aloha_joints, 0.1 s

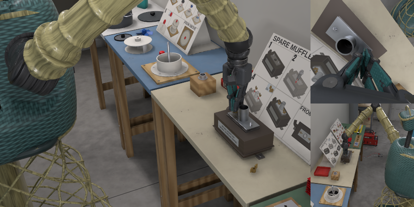R joints 142 37 16 114 -58 -47 9, 671 -330 118, 0 -1 -100, -48 88 -1, 3. Torso joints 661. Base. Camera 45 -1319 812, 28 82 -50, 93 -36 -7
[2.475, 0.641, 0.282, 1.982, -1.019, -0.829, 0.157, 0.02, 0.661, 0.000, 0.000, 0.000]

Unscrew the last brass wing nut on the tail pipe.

[2.441, 0.717, 0.361, 1.987, -1.107, -0.897, -0.290, 0.00, 0.660, 0.000, 0.000, 0.000]
